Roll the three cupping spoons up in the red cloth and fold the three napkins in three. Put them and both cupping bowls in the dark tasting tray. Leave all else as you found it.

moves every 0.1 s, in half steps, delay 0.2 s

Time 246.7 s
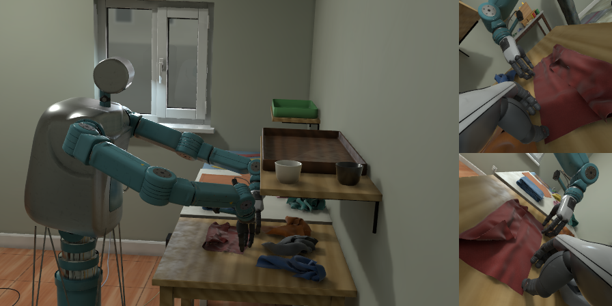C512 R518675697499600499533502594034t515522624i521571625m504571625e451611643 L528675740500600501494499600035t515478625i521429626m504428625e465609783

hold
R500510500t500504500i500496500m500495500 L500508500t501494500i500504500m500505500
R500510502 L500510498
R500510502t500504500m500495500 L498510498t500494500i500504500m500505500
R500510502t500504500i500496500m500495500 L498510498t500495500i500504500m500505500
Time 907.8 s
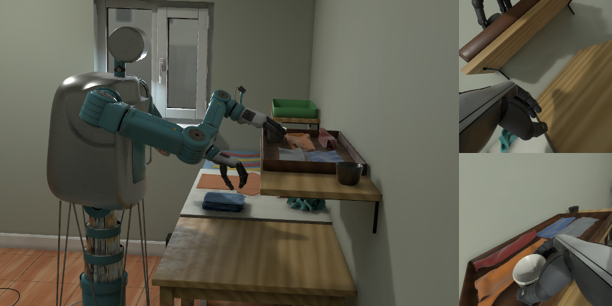C512 R543583735574554540548500412068t516505625i522589625m504588625e474586676 L511641763529595491409531526021t515471624i521435625m504435625e437616836

hold
hold
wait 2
R496482499
R492466497
R492456497
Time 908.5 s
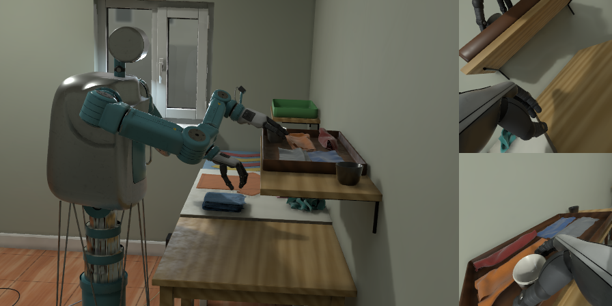C512 R543583735574554540548500412089t515495624i521599626m504599625e474586676 L511641763529595491409531526021t515471624i521435625m504435625e437616836

R495456495500498498500
R499458490501498496500
R500462488503498495500
R499474492
R499490496
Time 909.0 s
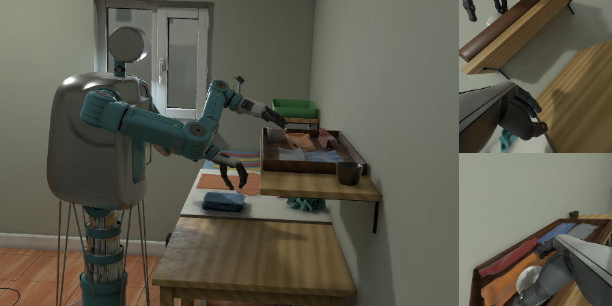C512 R541572734574553541549500413089t515495624i521599626m504599625e475582675 L511641763529595491409531526021t515471624i521435625m504435625e437616836

hold
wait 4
R502502502
hold
hold
hold
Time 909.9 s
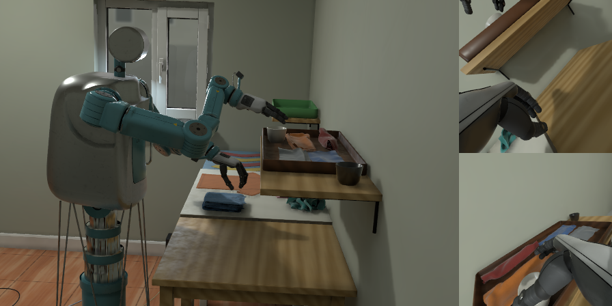C512 R542569733574552542549500413089t515495624i521599626m504599625e475581675 L511641763529595491409531526021t515471624i521435625m504435625e437616836

R500498486500502498500t500496500i500503500m500504500e502496486
R500494472e502496473
R502492457500504498500e500498468
R503490449502506500500
R504490441502506500500
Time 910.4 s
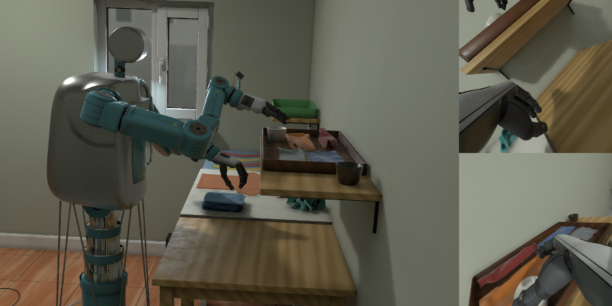C512 R542569730575551541548500412095t515492624i521603625m504602625e476581672 L511641763529595491409531526021t515471624i521435625m504435625e437616836

R507492432500506500500
R508494426500506500500
R505496423500508500500e492502445
R505496423500508500500e490500443
R507496422498508500500e487500447
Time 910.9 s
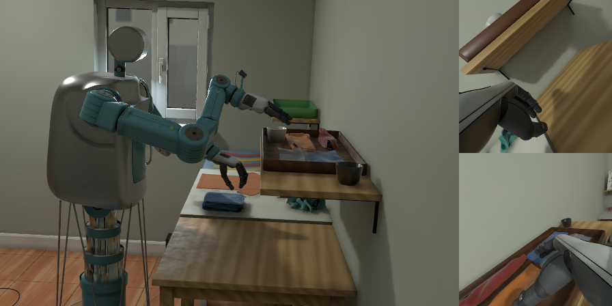C512 R543566712578551537543500410096t515491624i521602625m504603625e474582661 L511641763529595491409531526021t515471624i521435625m504435625e437616836

R508496424498506500500e485502450
R508498424500506502500e483502450
R507500422500508502500e481502452
R507498422500508500500e479500452
R508498424500506500500
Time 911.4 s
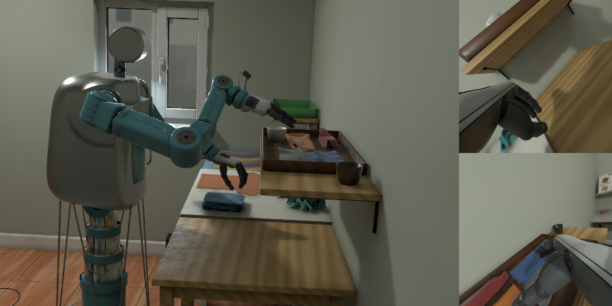C512 R545566691580551532537500407096t515491624i521602625m504603625e471582647 L511641763529595491409531526021t515471624i521435625m504435625e437616836

R508498424500506500500
R510500424498508502500
R509500422498508502500
R509500422500508500500e476494459
R507502422500508500500
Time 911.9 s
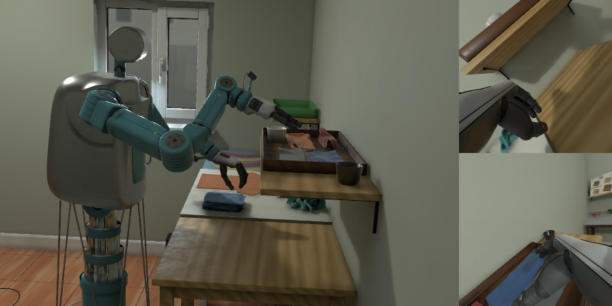C512 R547565671581552527531500405096t515491624i521602625m504603625e465583636 L511641763529595491409531526021t515471624i521435625m504435625e437616836

R509500422500508502500
R510502424500508502500
R509502422498508502500
R509502422498508500500e478492471
R512502424500508500500e480490472
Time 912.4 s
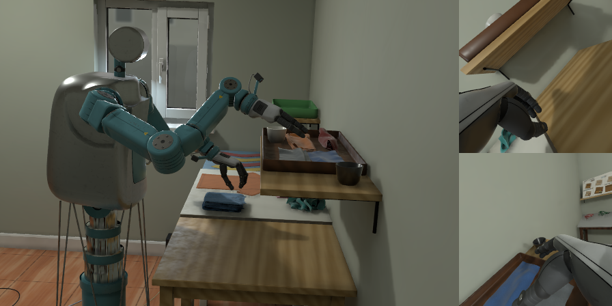C512 R550566652582553522525500403096t515491624i521602625m504603625e459582626 L511641763529595491409531526021t515471624i521435625m504435625e437616836

R512502426500508500500e483492478
R514502425500508502500e485492482
R514504425500508502500
R516504427500508500500
R516506429498508500500
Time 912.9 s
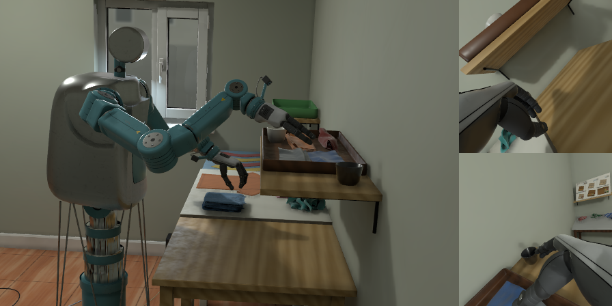C512 R553566632583554516519500402096t515491624i521602625m504603625e454580620 L511641763529595491409531526021t515471624i521435625m504435625e437616836

R517510435498506500500
R518512441500506500500
R517516449
R518516455500504498500
R517516461
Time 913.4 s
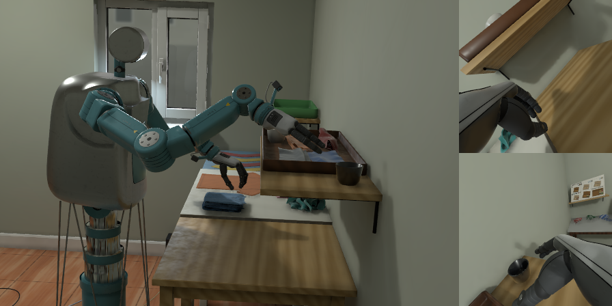C512 R558569612583555510512500401096t515491624i521602625m504603625e452579618 L511641763529595491409531526021t515471624i521435625m504435625e437616836

R514514468500504500500e502494500
R511512474
R507508479
R504506487
hold
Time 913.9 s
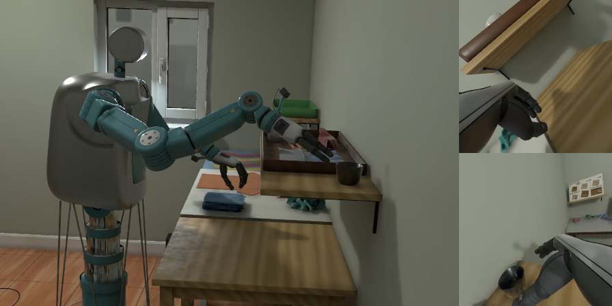C512 R561573603583555508510500400096t515491624i521602625m504603625e453578618 L511641763529595491409531526021t515471624i521435625m504435625e437616836

hold
hold
R510506503
R521512503
R529516504
R531518504
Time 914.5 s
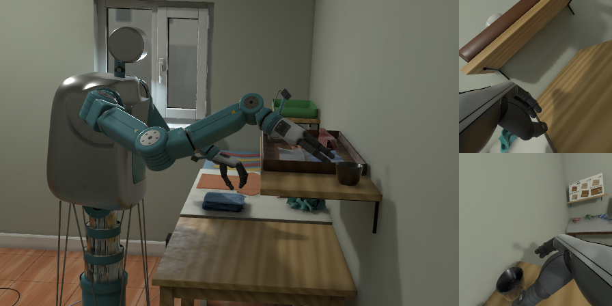C512 R562573602583555508510500400096t515491624i521602625m504603625e453578618 L511641763529595491409531526021t515471624i521435625m504435625e437616836

R533520506
R533522504
R533522504
R533520504
R531518504
